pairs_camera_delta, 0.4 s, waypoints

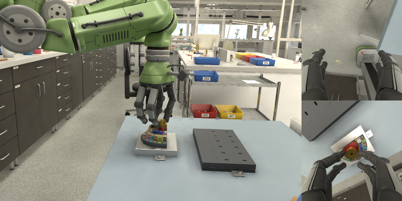R 13 46 753, -2 97 23, -59 18 -79, 29, tips 18 -22 147, 18 22 146, -18 22 146, -18 -23 147. L -56 -136 1154, -2 97 24, 8 24 -97, 126, tips 18 74 147, 18 -74 147, -18 -74 147, -18 74 147. Base. Camera 298, 2 -97 -24

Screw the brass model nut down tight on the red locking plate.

R: position x=-3 y=+4 z=-16 rotation rx=+1.3 ry=-54.1 rz=-13.0 grip=+1 index index_x=+0 index_y=+0 index_z=+0 middle middle_x=+0 middle_y=+0 middle_z=+0 ring ring_x=+0 ring_y=+0 ring_z=+0 | L: position x=+0 y=+0 z=+0 | base forward=+0 left=+0 turn_left=+0.0
